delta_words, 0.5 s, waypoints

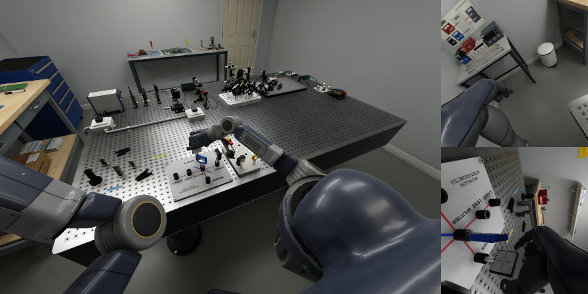R -111 503 558, -26 76 59, -92 -1 -40, 38, tips 14 10 124, 14 83 125, 7 43 69, -10 41 60, -22 40 54. L -437 273 78, 2 100 7, 86 -5 50, 96, tips 15 12 123, 21 -106 124, 4 -106 125, -13 -107 122, -28 -104 102. Base. Head -36 42. Camera 607, 0 67 74, 100 0 0

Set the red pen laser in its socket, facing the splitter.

R right 50 up 49 ccw 5 close 2t500501500i501499500m500500504r500498505l500499506 L right 0 tipaway 0 B500500500
